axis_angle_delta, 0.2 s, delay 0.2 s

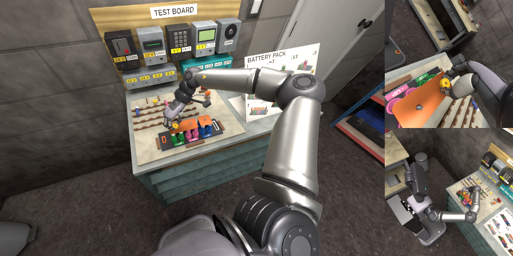R 467 -122 946, -1 0 -100, -15 99 0, 15, tips 7 25 104, 21 51 105, 6 55 105, -8 36 47. Base. Head -25 52. Camera 118 -34 1385, 56 -26 -79, -42 -91 0

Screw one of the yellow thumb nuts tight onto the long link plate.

position: 0.1 0.0 0.0; rotation: -0.33 -0.62 -0.72 0.3; gripper: 2.0; thumb: -0.1 -0.3 0.0; index: 0.0 0.3 0.0; middle: 0.0 0.3 0.0; ring: 0.0 -0.1 0.1
